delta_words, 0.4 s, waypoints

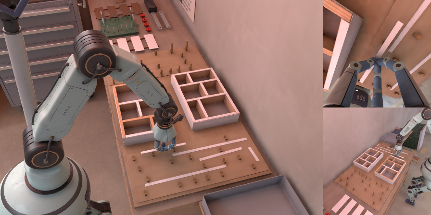R 5 1023 762, -1 100 2, 26 2 -97, 1, tips 0 -9 148, 6 6 146, -7 5 146. Base. Camera 1079, 0 72 70, 100 0 0

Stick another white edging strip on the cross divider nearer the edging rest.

R down 3 tipaway 2 close 1t500507496i495495497m506495497 B500500500
